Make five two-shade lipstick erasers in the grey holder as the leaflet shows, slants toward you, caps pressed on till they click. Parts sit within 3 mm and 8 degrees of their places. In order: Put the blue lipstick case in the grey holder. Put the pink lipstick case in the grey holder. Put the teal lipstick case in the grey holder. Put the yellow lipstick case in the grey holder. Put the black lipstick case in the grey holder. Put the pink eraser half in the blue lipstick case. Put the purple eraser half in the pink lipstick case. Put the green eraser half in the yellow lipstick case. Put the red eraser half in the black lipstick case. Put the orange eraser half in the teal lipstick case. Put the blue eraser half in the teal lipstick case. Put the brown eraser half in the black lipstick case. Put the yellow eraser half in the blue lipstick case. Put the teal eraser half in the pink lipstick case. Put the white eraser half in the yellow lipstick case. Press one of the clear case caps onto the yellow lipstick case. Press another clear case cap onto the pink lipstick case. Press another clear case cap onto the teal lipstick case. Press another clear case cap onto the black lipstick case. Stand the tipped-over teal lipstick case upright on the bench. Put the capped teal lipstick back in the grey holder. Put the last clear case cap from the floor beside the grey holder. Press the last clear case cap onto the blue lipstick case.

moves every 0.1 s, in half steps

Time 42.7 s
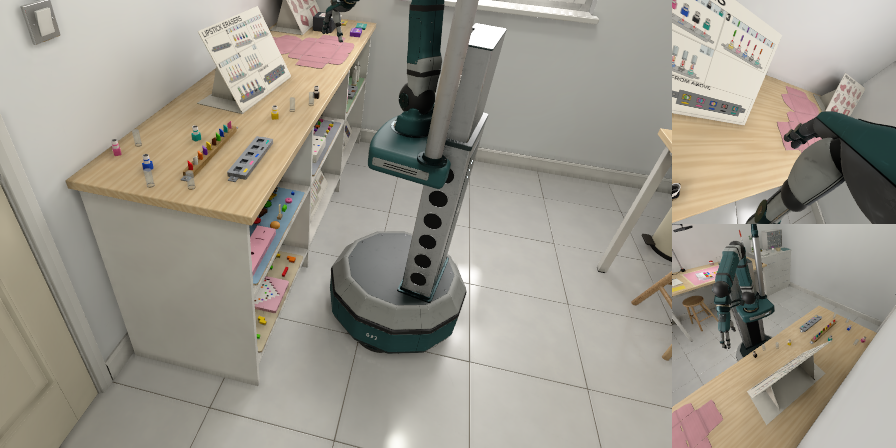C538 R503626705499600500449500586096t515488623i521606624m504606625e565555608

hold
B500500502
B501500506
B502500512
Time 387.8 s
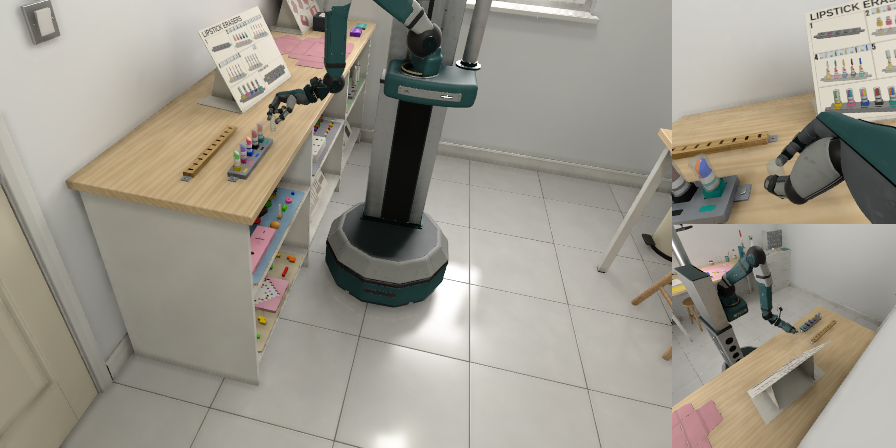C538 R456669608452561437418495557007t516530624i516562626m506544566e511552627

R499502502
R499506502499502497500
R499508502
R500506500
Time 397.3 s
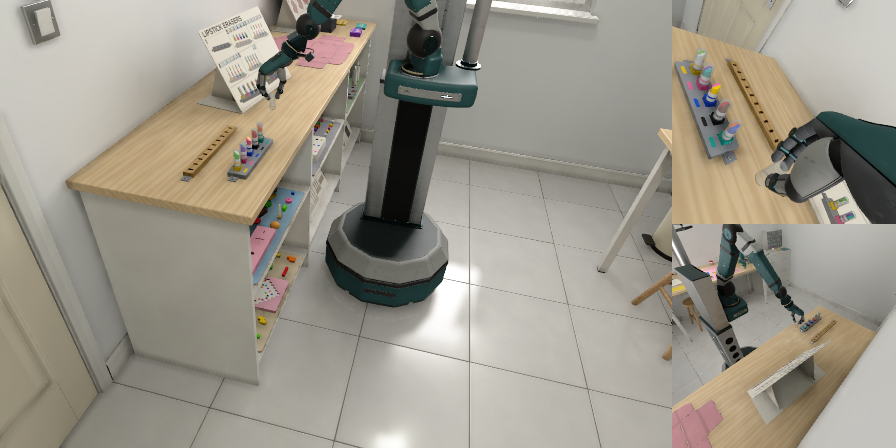C538 R455648607500600500403500477014t516532624i524561625m507561625e540529630

R500498500
hold
R499500497
R494500484500498500500
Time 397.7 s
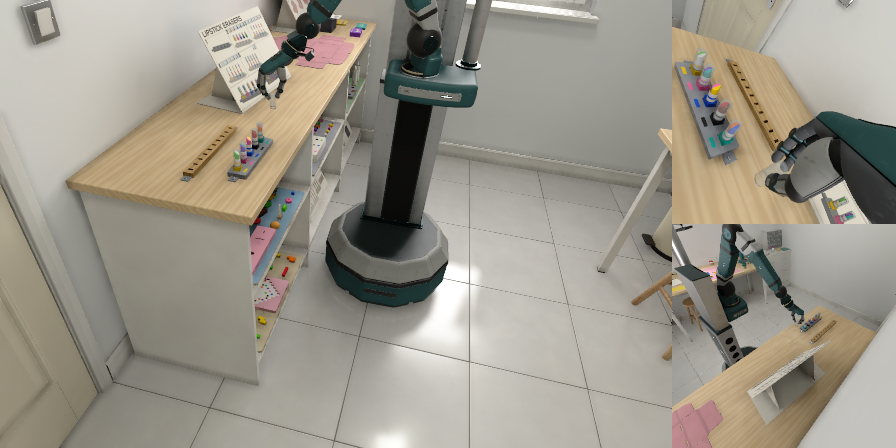C538 R455647606500600500403500477013t516533624i524561625m506561626e540529630

R490500465500494500500t500509497m500495497
R482498439500488500500
R476498415500484500500t500508498
R470498402499484502500t500509498m500494498
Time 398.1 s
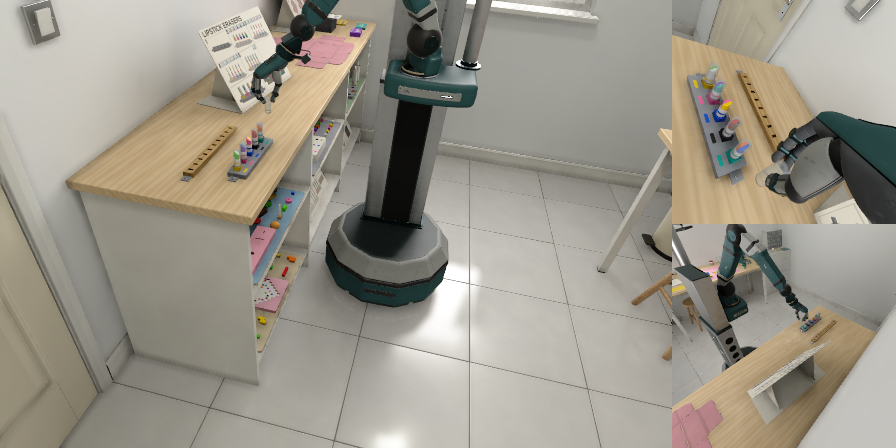C538 R451647595500600500405500470013t516532624i524561625m506561625e537532626

R471500398497484501500t500510497i499496499
R472498396497484501500t500512497i499495499m500493498
R474498397497486501500t500514496i499494498m500493497
R475500405497488501500m500492497
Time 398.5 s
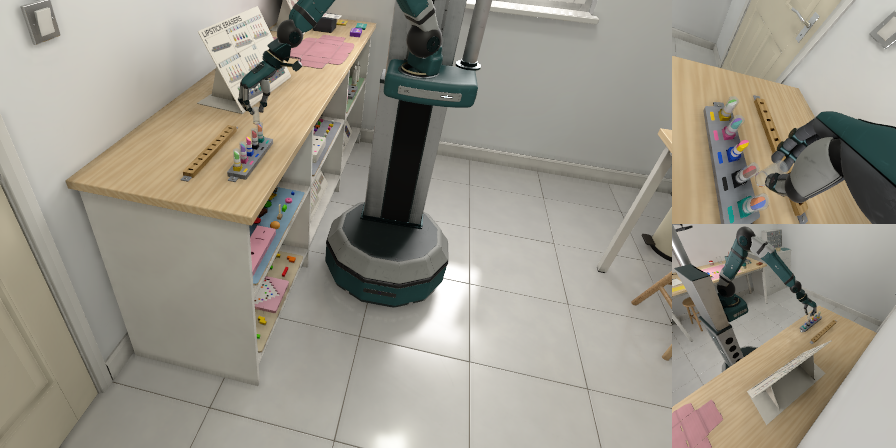C538 R445647574500600499409500459013t516533624i524561625m506561625e531537618

R479502418499490502500t500512496m500493497
R486512444499492502500t500511497i499496499
R493520470t500508497i499497499m500494497
R499516487t500507498i499498499m500495498
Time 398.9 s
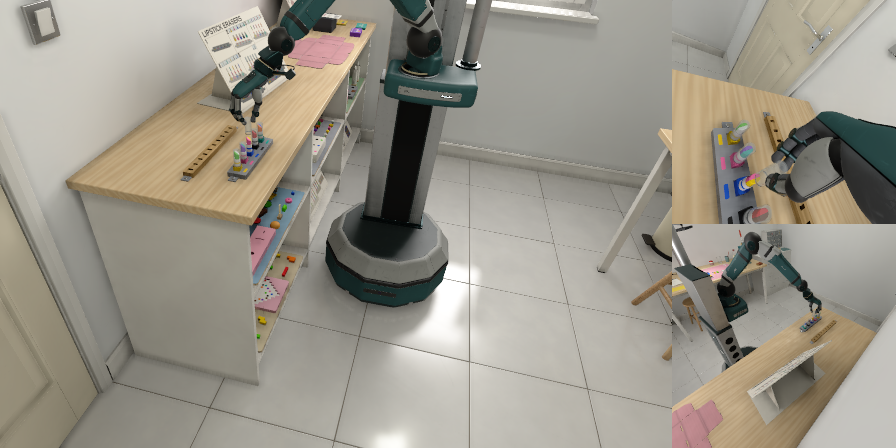C538 R441649562500600499411499454013t516532624i523561625m507561625e527542612

Rt500506498m500496498
R501500498499500502500t500509498m499495498
Rt500510498i500496500
Rt501510497i500496499
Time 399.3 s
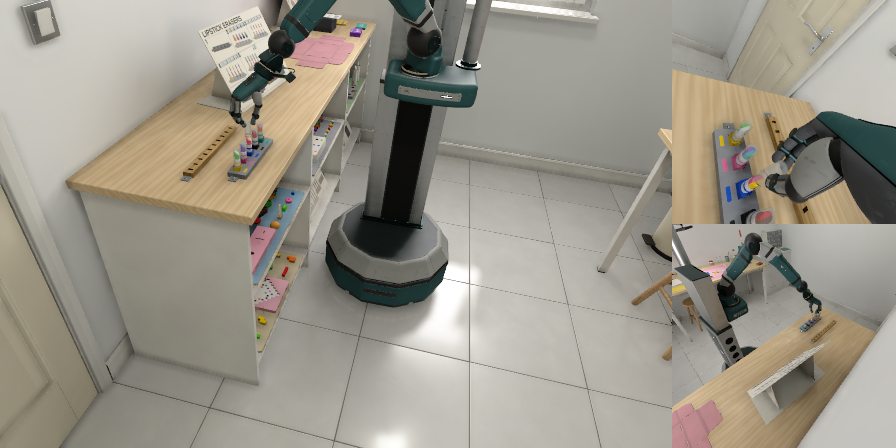C538 R441650561499600498411498454014t515532624i523561625m506561625e526543612

Rm500494498
R500502500503498499500t500509498
R500504500504494500500t500508498i499497499m500495498
R499508497504494500500
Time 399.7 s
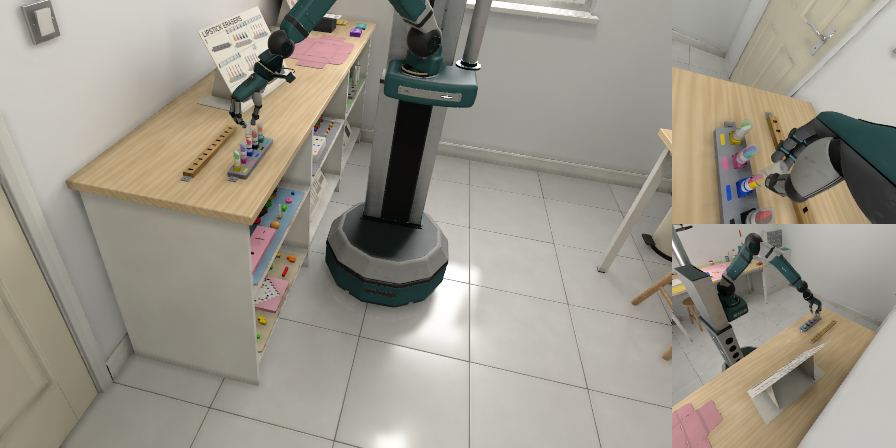C538 R442650561499600499412499453013t516532624i524561625m506561625e526543611

R501512498
R500518500t500508498
R500522500t500507498
R500524500i500498499m500496498
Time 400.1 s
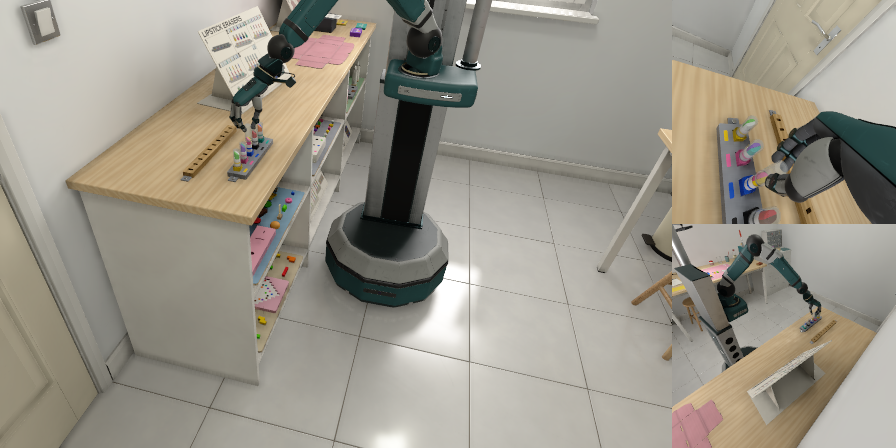C538 R442654561499600501413500451014t516532624i523561625m506561625e524545610

R500522500t500509497i500497499m500495498
R500522500t501517494i499493498m500491496
R500522500t502525490i498488496m500487494
R500522500t502525490
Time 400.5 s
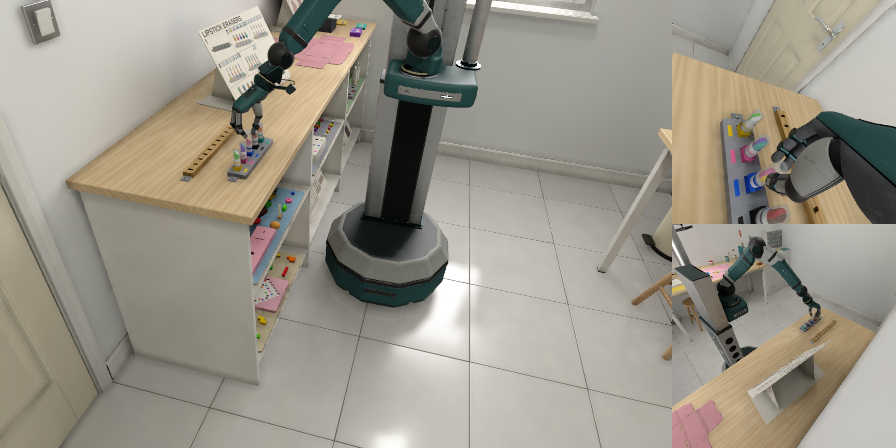C538 R442659561499600501413500451012t516533624i524561625m506561625e522547609

R500522500m499486494
R500518500
R500514500
R500512500
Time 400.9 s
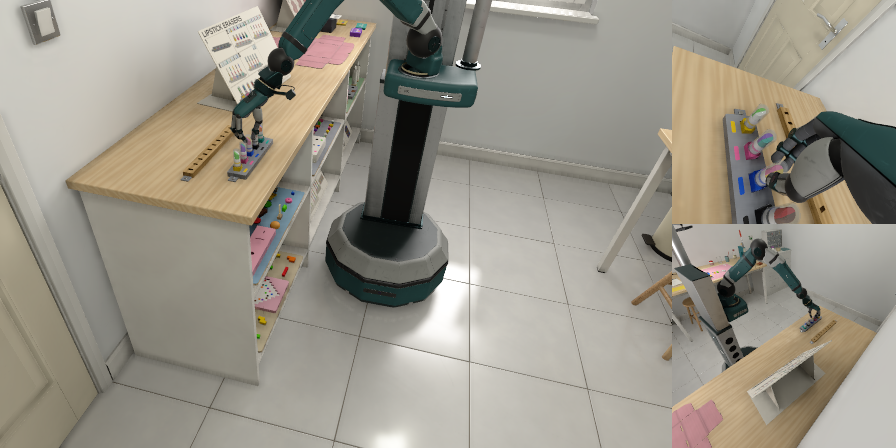C538 R441662561499600500413499451011t516534624i524560625m506560625e521549608

R500516500t502528488i497487495m499485492
R500520500t503531486i497485494m499483491
R500524500t503534483i497484493m499482490
hold
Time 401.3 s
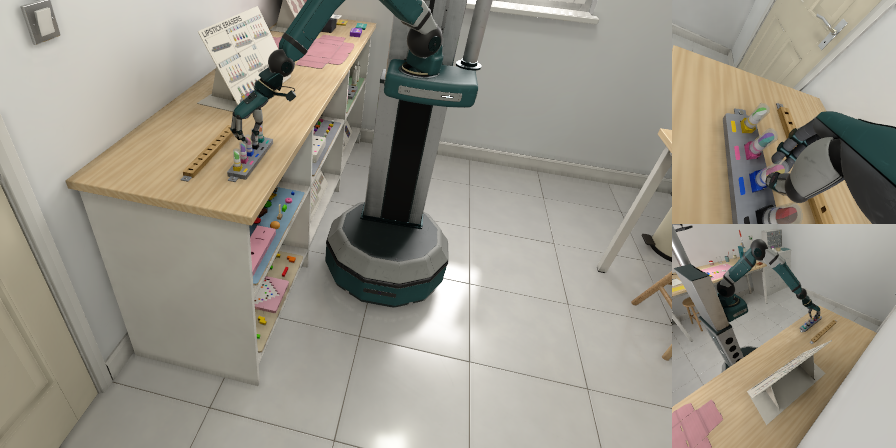C538 R441663561498600500413498451011t516533624i523559624m505559624e520550608

Rt504535483i498485494m500483492
hold
hold
R502516501
